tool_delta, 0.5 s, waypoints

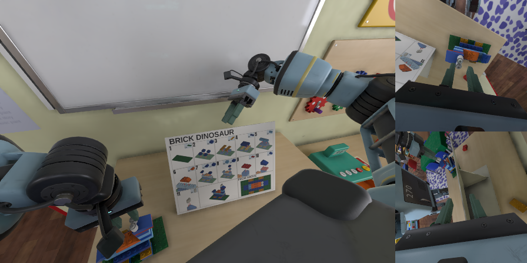R 109 274 385, -51 69 -52, -20 50 85, 40. L -172 368 106, -1 100 0, -91 -1 -42, 27. Base. Camera 565, 0 65 76, 100 0 0

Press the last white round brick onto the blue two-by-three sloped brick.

R500500500 L534561463500500500518 B500500500
